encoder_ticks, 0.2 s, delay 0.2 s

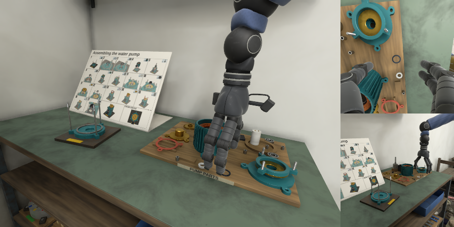R joints 78 75 -105 108 -66 -11 -35, 564 -560 75, -1 0 -100, -91 41 1, 121, tips 0 -74 177, 15 69 178, -15 69 178. Torso joints 883. Base. Camera 142 -498 303, 93 20 -30, 22 -97 4
2933,2901,849,3280,1302,1920,1654,121,0,-74,177,15,69,178,-15,69,178,883,0,0,2048

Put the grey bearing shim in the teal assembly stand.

2899,2883,841,3256,1347,1904,1591,91,0,-62,177,15,49,178,-15,49,178,883,0,0,2048
